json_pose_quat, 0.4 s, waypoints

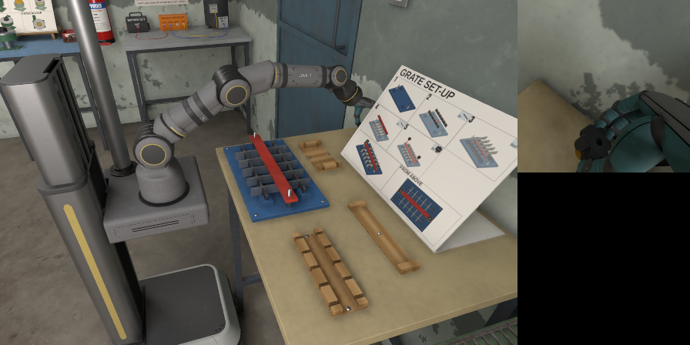R 726 4 916, 17 -4 -98, 97 -19 17, 32, tips 13 14 105, 20 62 105, 5 57 105. Base. Camera 112 -843 1408, 23 79 -57, 96 -28 -1
{"arm": {"position": [0.726, 0.004, 0.916], "rotation": [0.068, 0.769, 0.633, 0.054], "gripper": 0.032, "thumb": [0.013, 0.014, 0.105], "index": [0.020, 0.062, 0.105], "middle": [0.005, 0.057, 0.105]}, "base": [0.000, 0.000, 0.000]}

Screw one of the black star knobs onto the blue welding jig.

{"arm": {"position": [0.640, 0.013, 0.954], "rotation": [0.064, 0.748, 0.658, 0.059], "gripper": 0.017, "thumb": [0.013, 0.036, 0.099], "index": [0.019, 0.052, 0.103], "middle": [0.005, 0.048, 0.102]}}
